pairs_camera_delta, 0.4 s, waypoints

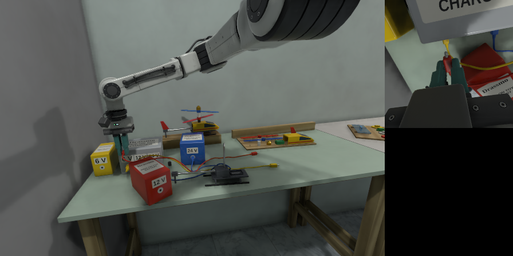R -253 84 666, 6 96 28, 99 -10 12, 12. Base. Camera 369, -6 -96 -28

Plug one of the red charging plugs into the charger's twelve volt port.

position x=+35 y=+43 z=+23 grip=-12 | base forward=+0 left=+0 turn_left=+0.0
